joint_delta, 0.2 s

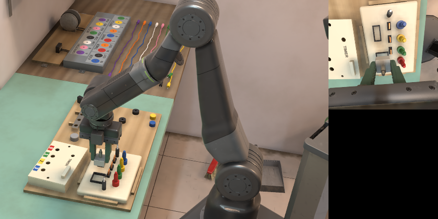R joints -29 29 104 -1 48 -91, 440 131 109, 0 -1 -100, -87 -50 1, 31. Torso joints 452. Base. Camera -423 990 1107, 50 -66 -56, -76 -64 8

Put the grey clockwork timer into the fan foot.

R485532509506457510469 B500500500
